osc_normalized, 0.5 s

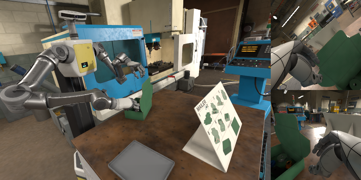R 580 -237 1011, 0 63 -78, 93 28 22, 35, tips 14 25 134, 24 76 136, 6 76 135, -11 77 131. L 550 73 1129, 37 -3 -93, -88 32 -36, 30, tips 15 -27 134, 25 -74 135, 6 -74 135, -11 -75 132. Base. Camera 867 -887 1404, -33 87 -36, 94 32 -9

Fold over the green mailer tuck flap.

[0.113, -0.027, 0.005, 0.298, 0.209, -0.409, 0.31, 0.000, 0.000, 0.000, 0.000, 0.000, 0.000, 0.000, 0.000, 0.000, 0.000, 0.000, 0.000, 0.121, -0.257, 0.165, -0.134, 0.069, 0.372, 0.41, 0.000, 0.000, 0.000, 0.000, 0.000, 0.000, 0.000, 0.000, 0.000, 0.000, 0.000, 0.000, 0.000, 0.000, 0.000]
